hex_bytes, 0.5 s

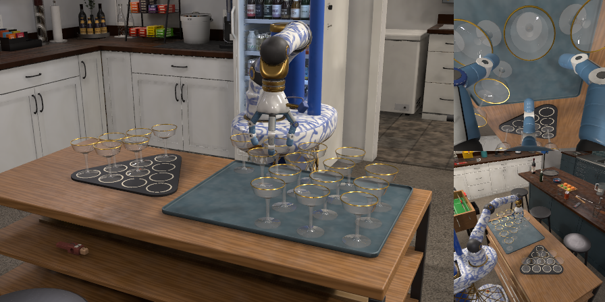R 114 452 1446, -2 100 1, -91 -1 -41, 90, tips 0 -53 146, 46 26 146, -46 26 147. Base. Camera 633, -1 31 95, 100 2 0

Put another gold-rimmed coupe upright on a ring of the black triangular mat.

9907169B08008027835D8800800800800800800800800800800800800
